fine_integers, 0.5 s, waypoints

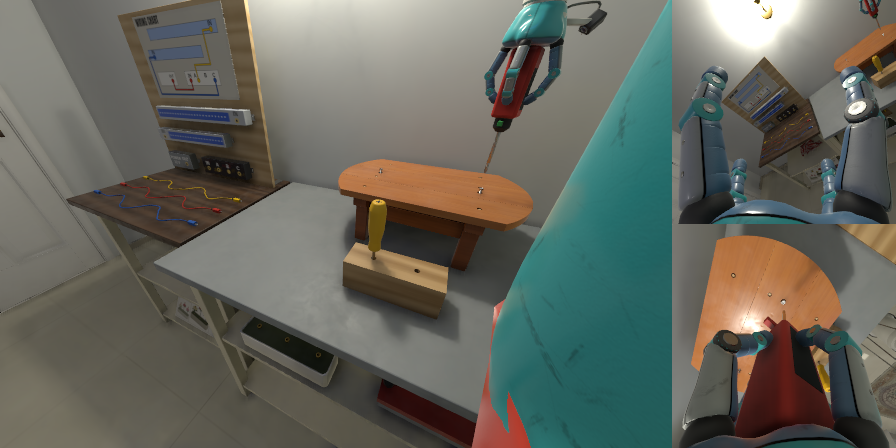R 206 -647 349, 0 1 -100, 9 100 1, 35, tips 0 -24 122, 24 0 122, 0 25 122, -25 0 122. L 450 348 578, 34 -94 -7, -94 -34 5, 126, tips 0 73 123, 73 0 123, 0 -73 123, -73 0 123. Base. Head -49 31. Camera 135 -68 366, 56 -64 -52, -75 -66 0
20602,-64666,34913,-1444,-31336,-109,3545,0,-2350,12249,2432,0,12242,0,2535,12250,-2469,0,12250,44955,34780,57811,15365,-10249,13855,12610,0,7269,12313,7279,0,12308,0,-7280,12308,-7277,0,12309,0,0,0,-8491,5496

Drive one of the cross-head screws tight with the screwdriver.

20020,-65340,33583,-1426,-31283,-138,2125,0,-66,10970,-767,0,10225,0,-775,10205,837,0,10227,44997,34810,57786,15363,-10247,13855,12610,0,7274,12311,7282,0,12307,0,-7282,12307,-7281,0,12307,-4,1,6,-8484,5496
